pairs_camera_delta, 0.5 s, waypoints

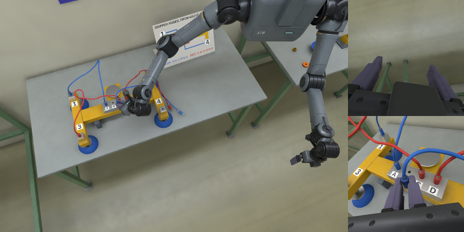R -303 -66 1278, -71 -16 69, 56 -72 41, 15. L 658 235 1178, -1 43 90, -100 0 -1, 94. Base. Camera 1335, 1 -43 -90

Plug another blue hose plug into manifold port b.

R: position x=-5 y=+11 z=+4 rotation rx=+4.8 ry=+0.9 rz=+6.2 grip=-14 | L: position x=+0 y=+0 z=+1 rotation rx=+0.0 ry=-0.1 rz=+0.0 | base forward=+0 left=+0 turn_left=+0.0
